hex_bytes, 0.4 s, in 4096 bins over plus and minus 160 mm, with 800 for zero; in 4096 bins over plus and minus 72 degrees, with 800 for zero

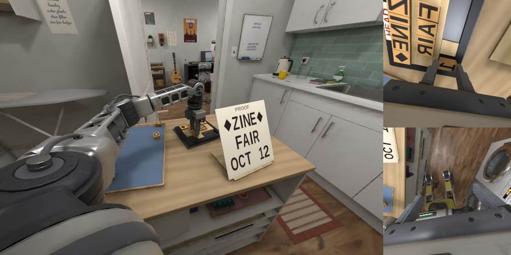R 299 -17 -21, 0 100 0, 71 0 -71, 110. L 16 344 532, 1 100 0, 47 0 -88, 39. Base. Head 45 32. Camera 413, 0 52 85, 100 0 0

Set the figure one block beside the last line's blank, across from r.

8008008008008008000008057F7848800800800B3B800800800800800
